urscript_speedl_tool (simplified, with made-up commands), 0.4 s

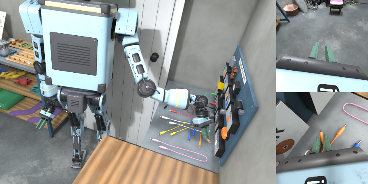R 472 783 729, 29 80 -53, -88 0 -48, 10. L -606 1094 994, -33 55 -77, -84 20 50, 22. Base. Camera 1598, 6 58 82, 99 -11 0

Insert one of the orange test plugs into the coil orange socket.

right: speedl(in_tool([0.012, 0.001, -0.020, 0.00, 0.00, 0.00]), a=5)
right: rq_move(255)
left: speedl(in_tool([0.000, 0.000, 0.000, 0.00, 0.00, 0.00]), a=5)
left: rq_move(204)
set_base([0.000, 0.000, 0.000])
